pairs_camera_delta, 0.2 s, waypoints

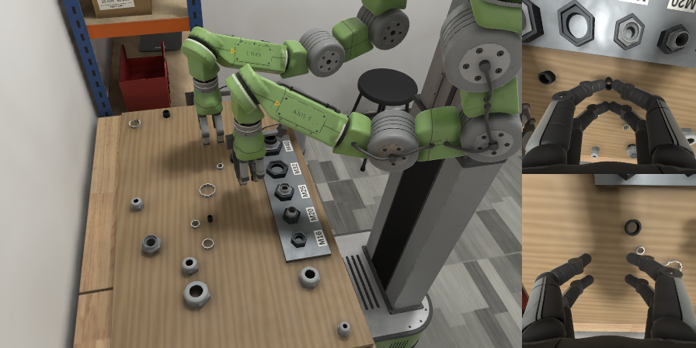R -133 -110 1140, -1 69 73, 23 71 -67, 49, tips 19 -32 147, 18 33 147, -18 33 147, -18 -33 146. L -32 4 1025, -3 68 73, 29 70 -65, 7, tips 18 11 146, 18 -12 146, -18 -5 144, -18 7 144. Base. Camera 832, 1 -69 -72

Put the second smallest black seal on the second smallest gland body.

R: position x=-8 y=+48 z=-42 rotation rx=-0.5 ry=-2.9 rz=-2.8 grip=+1 thumb thumb_x=+0 thumb_y=+0 thumb_z=+0 index index_x=+0 index_y=+0 index_z=+0 middle middle_x=+0 middle_y=+0 middle_z=+0 ring ring_x=+0 ring_y=+1 ring_z=+0 | L: position x=+48 y=+34 z=-31 rotation rx=-0.2 ry=-5.0 rz=-6.7 grip=-7 thumb thumb_x=+0 thumb_y=-7 thumb_z=-3 index index_x=+0 index_y=+11 index_z=-4 middle middle_x=+0 middle_y=+7 middle_z=-3 ring ring_x=+0 ring_y=-6 ring_z=-3 | base forward=+0 left=+0 turn_left=+0.0
